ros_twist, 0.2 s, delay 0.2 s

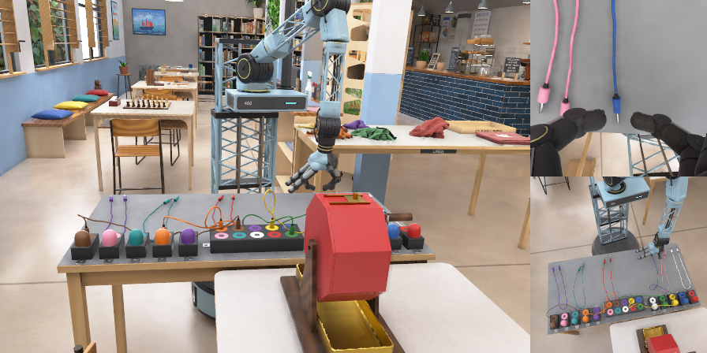R 505 167 47, -16 1 -99, -15 -99 1, 30, tips 0 -28 158, 30 125 157, 0 25 160, -30 125 157. Base. Camera 1984 -549 614, -91 29 -31, 30 95 4

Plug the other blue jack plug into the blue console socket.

twist: {linear: {x: 0.000, y: 0.000, z: 0.000}, angular: {x: 0.00, y: 0.00, z: 0.00}}
gripper: {position: 0.030}
thumb: {thumb_x: 0.000, thumb_y: 0.000, thumb_z: 0.000}
index: {index_x: 0.000, index_y: 0.000, index_z: 0.000}
middle: {middle_x: 0.000, middle_y: 0.000, middle_z: 0.000}
ring: {ring_x: 0.000, ring_y: 0.000, ring_z: 0.000}
cmd_vel: {linear: {x: 0.000, y: 0.000}, angular: {z: 0.00}}
